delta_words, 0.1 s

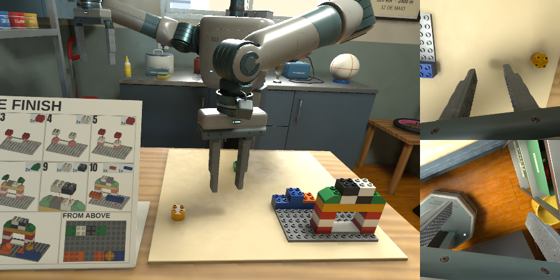R -403 128 992, 0 100 0, -90 0 44, 128. L 53 311 490, 0 100 1, -96 0 -26, 47. Base. Camera 399, 2 39 92, 100 -5 0

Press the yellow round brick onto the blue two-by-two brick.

R right 0 tipaway 0 L left 44 down 5 near 8 ccw 26 B500500500
